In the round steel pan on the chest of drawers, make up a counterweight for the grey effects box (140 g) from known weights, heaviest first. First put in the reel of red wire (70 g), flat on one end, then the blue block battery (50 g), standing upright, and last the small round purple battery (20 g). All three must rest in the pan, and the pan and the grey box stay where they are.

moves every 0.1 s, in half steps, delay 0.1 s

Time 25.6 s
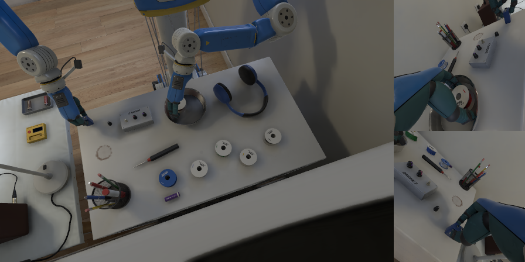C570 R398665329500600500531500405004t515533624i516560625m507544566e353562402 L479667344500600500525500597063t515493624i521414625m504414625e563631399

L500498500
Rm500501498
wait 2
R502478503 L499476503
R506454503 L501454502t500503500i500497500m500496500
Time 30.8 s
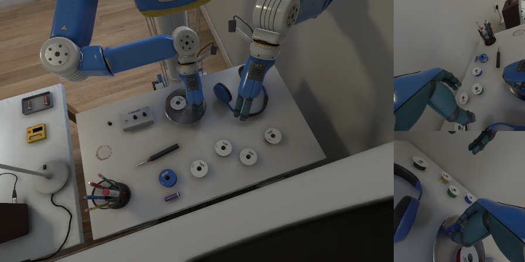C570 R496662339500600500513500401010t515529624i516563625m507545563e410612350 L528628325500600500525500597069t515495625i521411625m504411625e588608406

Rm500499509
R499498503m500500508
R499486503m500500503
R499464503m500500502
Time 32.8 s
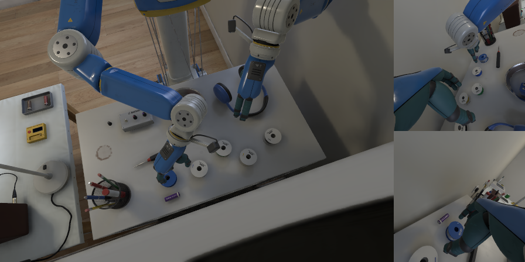C570 R480655278512597481416500446046t515505625i515588625m507544574e422603346 L528627325500600500525500597069t515495625i521411625m504411625e588608406

R481546430492530498500
R487544457495516498500
R491532480
hold
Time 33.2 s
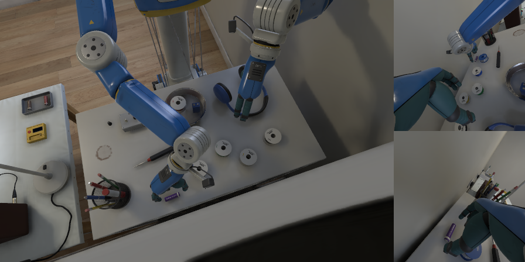C570 R476664265510596475407500463046t515505625i515588625m507544574e437606347 L528628325500600500525500597069t515495625i521411625m504411625e588607406

R497502502498500501500
hold
hold
R503510501
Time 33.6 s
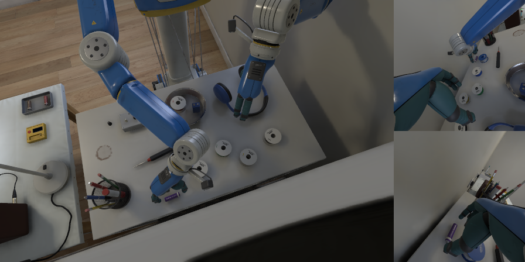C570 R476665265510596474407500463046t515505625i515588625m507544574e438607348 L528627325500600500525500597069t515495625i521411625m504411625e588608406

R502524499t500504500i500494500
R501530502t500510500i500488500
R499522503i500488500
R499512503t500509500i500495500
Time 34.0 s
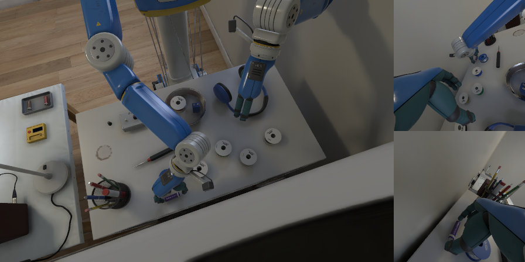C570 R477670264510596474407500463036t515511625i515580625m507544574e441609349 L528628325500600500525500597069t515495625i521411625m504411625e588608406

R498502504t500498500i500499500
Rt501502499i501494499m500500499
Rt500506499i501488498m500500497
Rt501512499i502487498
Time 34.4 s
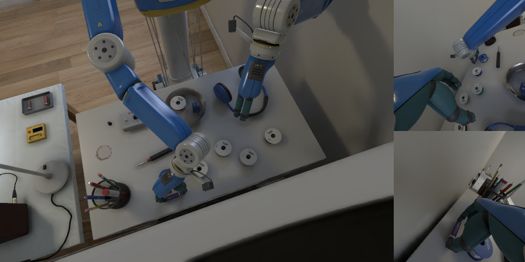C570 R477671264510596474407500463032t515513625i515575625m507544574e442609349 L528627325500600500525500597069t515495625i521411625m504411625e588608406

Rm500500497
Rt501515498i501487498m500500497
Rm500500497
Rm500500497
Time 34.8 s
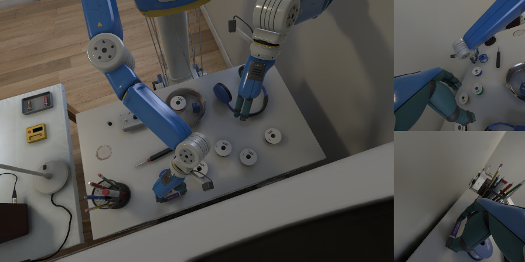C570 R477671264510596474407500463030t515514625i516574625m507544569e441609349 L528627325500600500525500597069t515495625i521411625m504411625e588608406

Rm500500497
hold
R498498504t500513498m500500497
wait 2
Rm500501498
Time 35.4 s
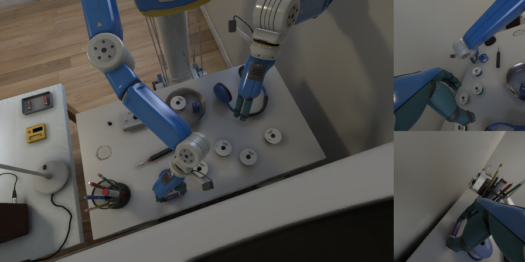C570 R477671264510596474407500463030t516515624i515574625m507544565e441609349 L528628325500600500525500597069t515495625i521411625m504411625e588608406

R498498504
hold
R498486504
R497466506
R498446522500496500500
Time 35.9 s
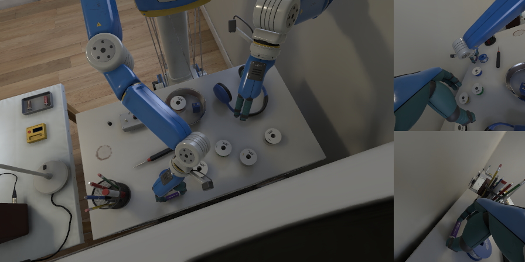C570 R476670265510596474407500463030t515515624i515574625m507545563e441609349 L528628325500600500525500597069t515495625i521411625m504411625e588608406

R500432548500490500500
R501432575500480500500
R502442598500472500500e400472494
R503456611500464500500e406478500
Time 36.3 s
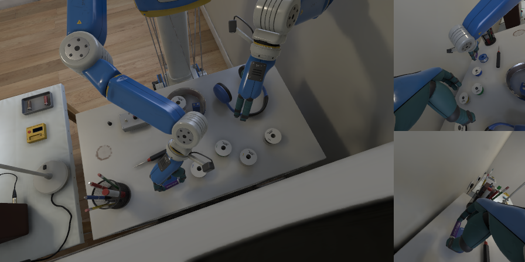C570 R477658275512596475411499455030t515515624i515574625m507545563e428605346 L528628325500600500525500597069t515495625i521411625m504411625e588608406

R505468619502462499500
R509478621502460499500
R513484621503460501500
R516488617503460501500
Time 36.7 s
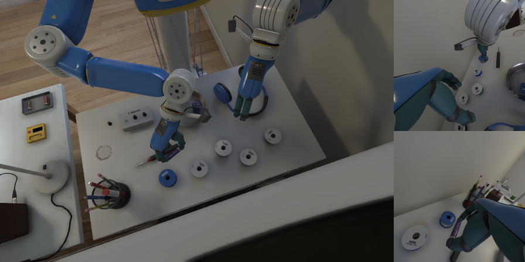C570 R478653297519596478425500434030t515515624i515574625m507545563e410602347 L528627325500600500525500597069t515495625i521411625m504411625e588607406

R517494619503460501500
R520500620502460499500
R524506620500460500500
R529512612500464500500e500504500
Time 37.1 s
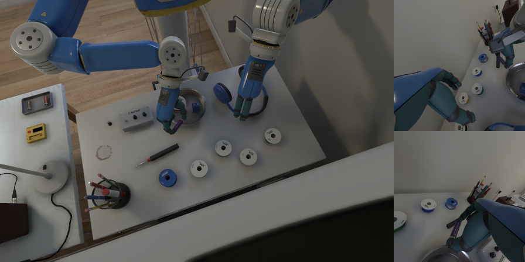C570 R482652321523596484446500416030t515515624i515574625m507545563e402601349 L528628325500600500525500597069t515495625i521411625m504411625e588607406

R532520601501472502500e518496492
R530524582503480501500e532498491
R524530555e534496490
R515526531e523494492
